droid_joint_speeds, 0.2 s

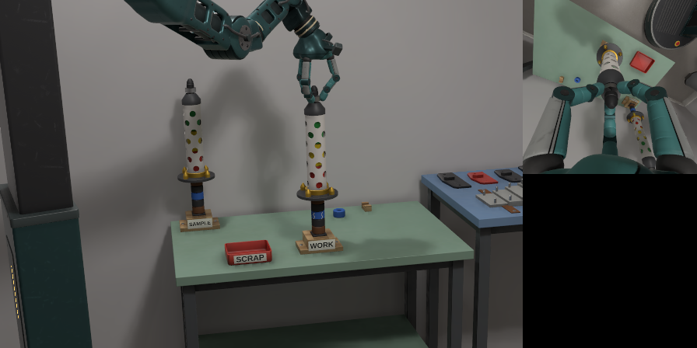R joints -38 58 53 -33 -87 -128, 589 327 393, -1 0 -100, -95 33 0, 21, tips 0 -18 151, 18 10 151, -16 9 150. Torso joints 802. Base. Camera -251 -1392 721, 36 90 -26, 92 -38 -4

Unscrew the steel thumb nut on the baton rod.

[0.16, -0.30, 0.66, 0.99, 0.41, -1.71, 0.85, 0.000, 0.000, 0.000, 0.000, 0.000, 0.000, 0.000, 0.000, 0.000, 0.000, 0.000, 0.000, 0.00]
